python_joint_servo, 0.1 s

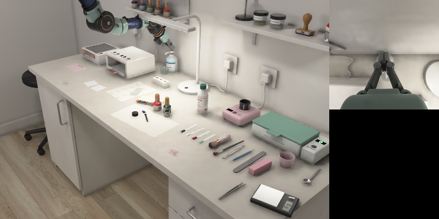R joints -8 23 63 -6 -44 9, 627 70 890, 67 2 -74, 3 -100 0, 0. Torso joints 468. Base. Camera -623 -1391 1511, 56 69 -46, 77 -64 -1
arm.servo_j([-0.138, 0.405, 1.097, -0.107, -0.768, 0.161])
arm.gripper.move(0.000)
torso.move(0.468)
base.move(0.000, 0.000, 0.000)

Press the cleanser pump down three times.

arm.servo_j([-0.139, 0.385, 1.179, -0.101, -0.836, 0.152])
